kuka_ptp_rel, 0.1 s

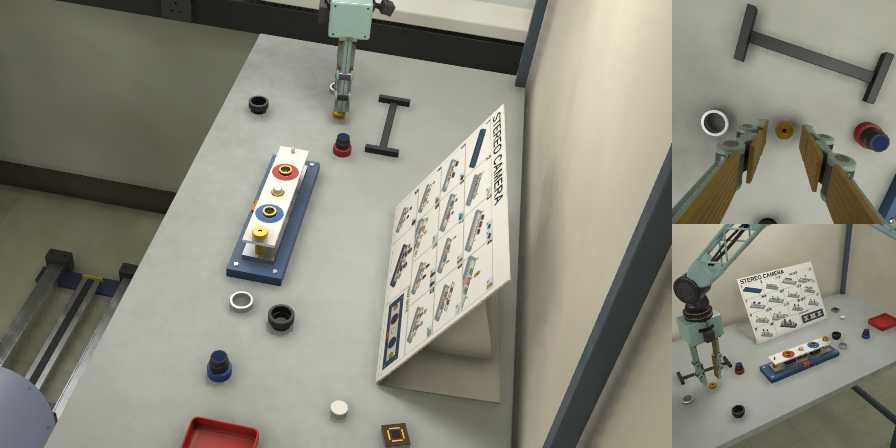R joints -45 58 76 0 46 36, 693 671 859, 0 0 -100, 17 -99 0, 43. Torso joints 165. Base. Camera 889 -829 1851, -9 74 -67, 98 19 8

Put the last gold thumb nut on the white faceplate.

PTP_REL {A1 0.01, A2 0.05, A3 0.06, A4 0.00, A5 -0.11, A6 -0.01}
